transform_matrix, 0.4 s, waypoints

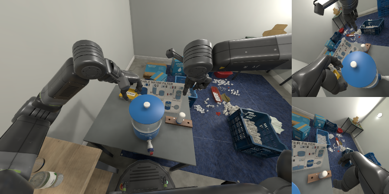R 411 -234 371, 0 1 -100, 59 -81 0, 50, tips 15 15 124, 24 79 125, 6 79 125, -10 40 66, -22 39 60. L 396 32 376, -1 1 -100, -70 72 1, 45, tips 15 -17 124, 24 -77 126, 7 -77 125, -10 -40 66, -22 -39 60. Base. Head -4 46. Camera 100 -6 696, 65 -5 -76, -7 -100 0
right matrix: 0.807 0.591 0.001 0.411 0.591 -0.807 0.006 -0.234 0.004 -0.004 -1.000 0.371; gripper: 0.050; thumb: 0.015 0.015 0.124; index: 0.024 0.079 0.125; middle: 0.006 0.079 0.125; ring: -0.010 0.040 0.066; little: -0.022 0.039 0.060
left matrix: -0.718 -0.696 -0.005 0.396 -0.696 0.718 0.007 0.032 -0.001 0.009 -1.000 0.376; gripper: 0.045; thumb: 0.015 -0.017 0.124; index: 0.024 -0.077 0.126; middle: 0.007 -0.077 0.125; ring: -0.010 -0.040 0.066; little: -0.022 -0.039 0.060
base: 0.000 0.000 0.000
head: -0.070 0.800

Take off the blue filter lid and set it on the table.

right matrix: 0.867 0.499 0.003 0.399 0.499 -0.867 -0.001 -0.271 0.002 0.002 -1.000 0.363; little: -0.021 0.039 0.059
left matrix: -0.801 -0.599 0.003 0.400 -0.599 0.801 0.007 -0.034 -0.006 0.004 -1.000 0.346; thumb: 0.014 -0.016 0.124; ring: -0.010 -0.041 0.066; little: -0.021 -0.039 0.060
